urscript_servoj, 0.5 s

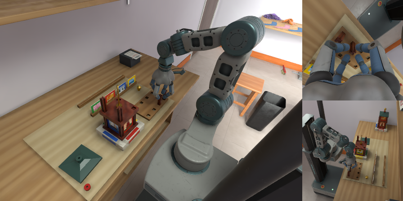R joints 83 -77 -5 130 0 55 -99, 345 -193 95, 0 0 -100, -6 100 0, 30, tips 0 -25 157, 24 0 157, 0 24 157, -25 0 157. Torso joints 574. Base. Camera 31 381 655, 40 -61 -68, -80 -60 8
servoj([1.4510, -1.3464, -0.0926, 2.2706, 0.0017, 0.9644, -1.7361])
rq_move(207)
set_thumb([0.000, -0.025, 0.157])
set_index([0.024, 0.000, 0.157])
set_middle([0.000, 0.024, 0.157])
set_ring([-0.025, 0.000, 0.157])
set_torso([0.574])
set_base([0.000, 0.000, 0.0000])

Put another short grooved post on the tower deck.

servoj([1.4497, -1.3471, -0.0821, 2.2877, 0.0044, 0.9346, -1.7355])
rq_move(214)
set_thumb([0.000, -0.021, 0.157])
set_index([0.020, 0.000, 0.157])
set_middle([0.000, 0.020, 0.157])
set_ring([-0.020, 0.000, 0.157])
set_base([0.000, 0.000, 0.0002])
